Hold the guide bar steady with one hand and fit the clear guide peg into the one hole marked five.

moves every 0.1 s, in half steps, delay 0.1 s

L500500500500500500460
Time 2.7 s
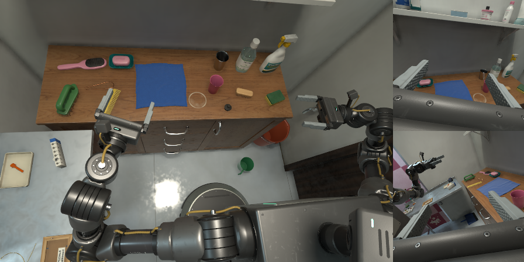C569 R619654324401512508510522597110e725690296 L475640317521510597597511478110e450682216

L490508493497498499460
L475522485495494498460
L454540472492490497460
L436556461488486497463e519524450
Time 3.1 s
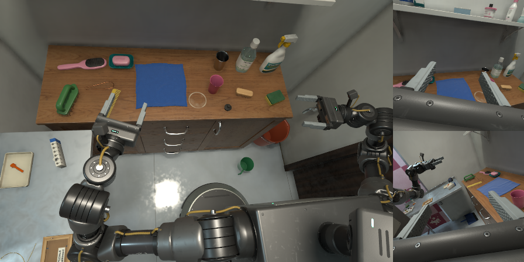C569 R619654324401512508510522597110e724690296 L472643315518512598598510481076e451684215

L424568453485484496500e521516425
L420572451483482497500e522512424
L420572451485482496500e525510429
L422572454484482494500e524506436
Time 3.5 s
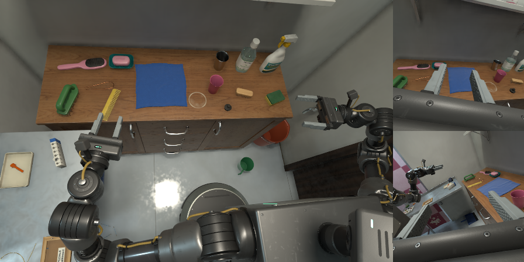C569 R619654324401512508510522597110e724690296 L457656305508521597599506491046e455689203

L422574454482482495500e522508448
L422572454483482497500e521498449
L421574452483482497500e520494447
L421574452483482497500e517494455
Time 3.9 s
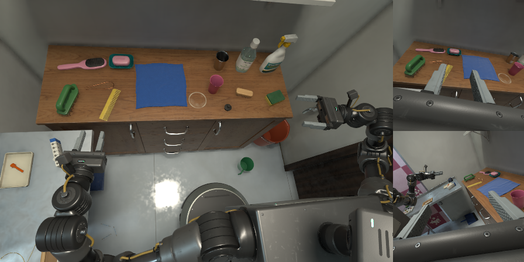C569 R619654324401512508510522597110e725690296 L441671296497532595600502502046e460690191

L424574453484482494500
L423576456484482494500
L424578458485482496500
L425580457483480497500
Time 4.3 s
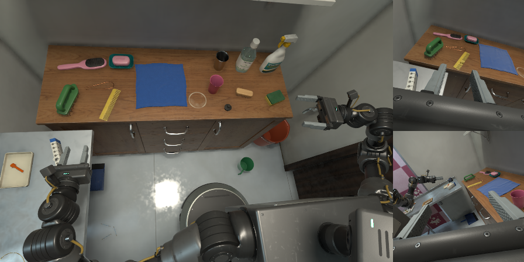C569 R619654324401512508510522597110e725690296 L425686287487543590599500514046e463690184

L428580458483480497500
L429582460482482495500
L428586463482482495500
L430588466483482497500
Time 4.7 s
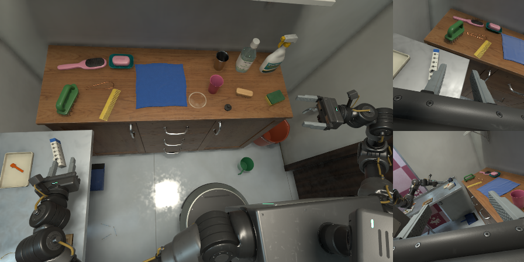C569 R619654324401512508510522597110e724690296 L410703279478553582596499526046e464690182

L440584475486482498500
L456572485488486497500
L472556495490490498500
L483538501493492499500
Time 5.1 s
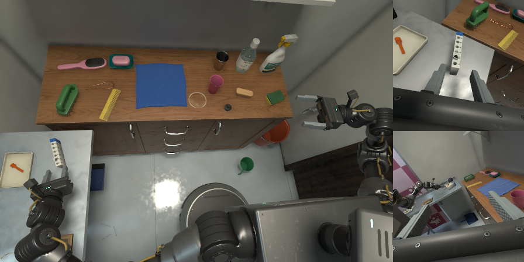C569 R619654324401512508510522597110e724690296 L400718274472560575593499536046e464690183

L493522503
hold
hold
hold
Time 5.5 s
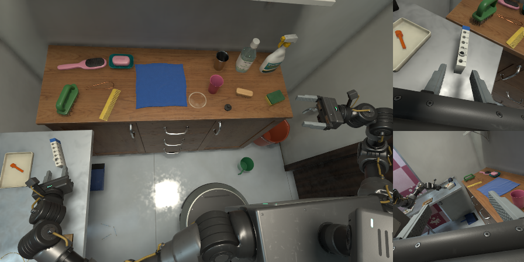C569 R619654324401512508510522597110e724690296 L398723274470563572592500539046e463690184

hold
L501502502
L501508506
L499516516
L494526529
L489534538500498500500
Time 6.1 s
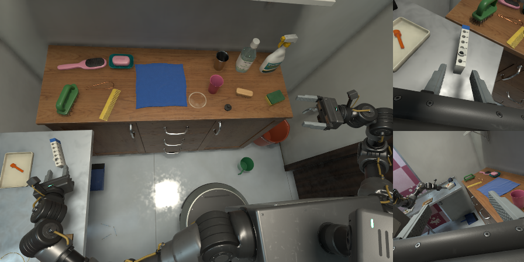C569 R619654324401512508510522597110e724690296 L398725276470563572592500539046e463691185

L488534536e494516536
L489526529
L491518519
L494510511
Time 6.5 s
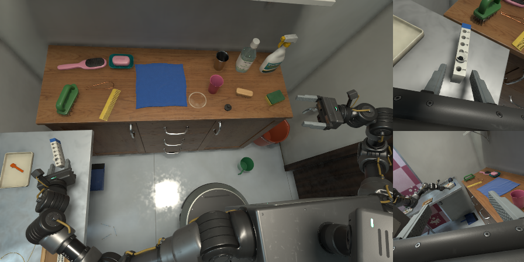C569 R619654324401512508510522597110e725690296 L395731283469563571592500540046e462694192

L498504505
L501502502
hold
L500500500500500500460
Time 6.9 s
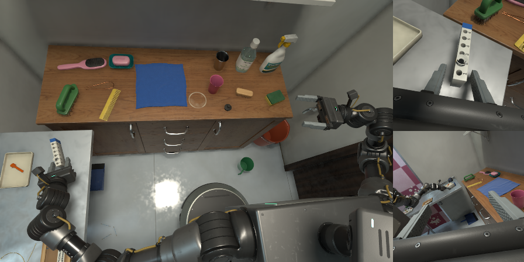C569 R619654324401512508510522597110e724690296 L395733285469563571592500540046e461694193

L500498500500500500460
L500498500500500500460
hold
hold
hold
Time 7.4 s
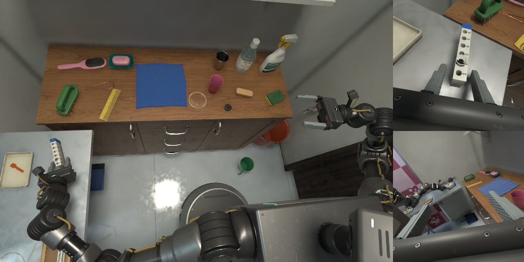C569 R619654324401512508510522597110e725690296 L395733285469563571592500540043e461694193

L500500500500500500465
hold
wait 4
R490502502499502498460 L505484502
R477504508500504496460 L511466506500502500500
